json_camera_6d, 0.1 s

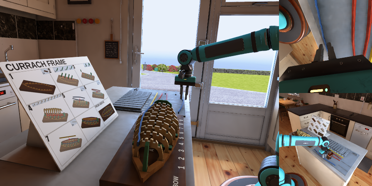R 251 25 1072, -3 97 23, -96 -10 27, 15. Camera 309, 3 -97 -23
{"arm": {"position": [0.251, 0.025, 1.072], "rotation": [-0.280, 0.210, -0.937, -0.959, -0.097, 0.266], "gripper": 0.015}}

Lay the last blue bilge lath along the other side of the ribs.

{"arm": {"position": [0.251, 0.029, 1.073], "rotation": [-0.281, 0.209, -0.937, -0.959, -0.097, 0.266], "gripper": 0.015}}
